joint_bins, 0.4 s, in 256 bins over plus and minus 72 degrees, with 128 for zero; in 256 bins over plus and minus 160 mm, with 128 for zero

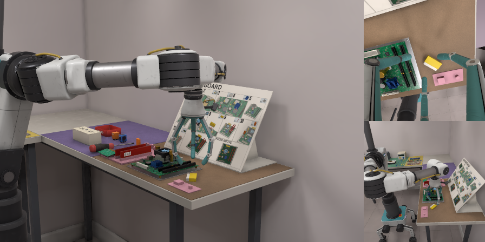R joints 111 65 -109 101 -85 83 -9, 515 -317 58, 0 0 -100, -73 -68 0, 71, tips 0 -42 199, 36 21 199, -36 21 199. Torso joints 268. Base. Camera -540 -1380 510, 67 71 -21, 73 -69 0

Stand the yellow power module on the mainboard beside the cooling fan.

125 133 129 126 125 128 87 104 128 128 128 128 128 128 128 128 128 128 128 128 128
